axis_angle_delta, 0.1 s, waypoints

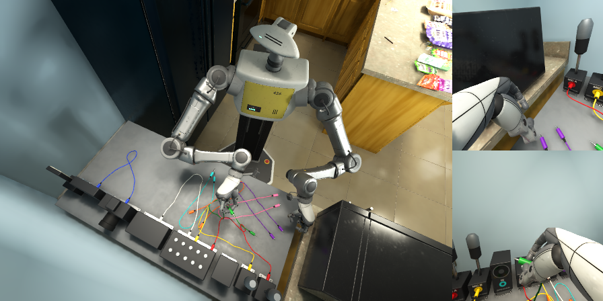R 622 -69 291, 58 28 -76, 67 -70 25, 0, tips 18 42 122, 19 64 122, 7 48 68, -11 47 60. L 599 239 164, 26 -26 -93, -71 -71 0, 10, tips 17 -32 122, 18 -70 123, 7 -47 80, -11 -43 71. Base. Camera 843 -85 1229, -47 -5 -88, -18 98 4

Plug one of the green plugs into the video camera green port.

right position: 2.1 -0.6 10.0; rotation: -0.12 -0.98 -0.15 10.3; gripper: 0.0; thumb: 0.5 3.7 -2.4; index: 1.0 -3.7 -2.8; middle: 0.0 -0.1 0.1; ring: 0.0 0.0 0.0
left position: 0.1 0.0 0.0; rotation: -0.60 0.14 0.79 0.3; gripper: 1.0; thumb: 0.0 -0.1 0.0; index: 0.0 0.0 0.0; middle: 0.0 0.0 -0.1; ring: 0.0 0.0 -0.1
base: 0.0 0.0 0.0
